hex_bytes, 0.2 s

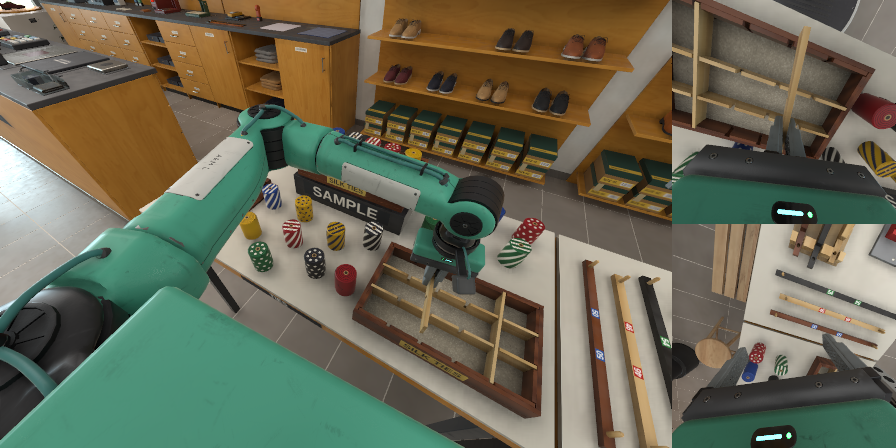R 660 302 321, -1 100 0, -4 0 -100, 110. L 194 455 257, 0 100 0, -93 -1 37, 5. Base. Camera 563, 0 74 67, 100 0 0

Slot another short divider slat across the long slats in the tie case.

80080080080080080000084E57886580180193DFF1800800800
